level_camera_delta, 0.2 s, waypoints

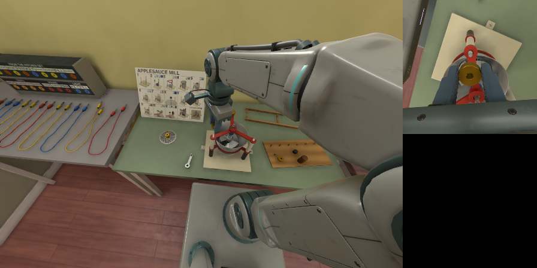R 51 387 322, 0 100 0, -37 0 93, 29. Base. Camera 651, 0 81 59, 100 0 0

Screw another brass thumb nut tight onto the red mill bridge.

R497509500500499500486 B500500500
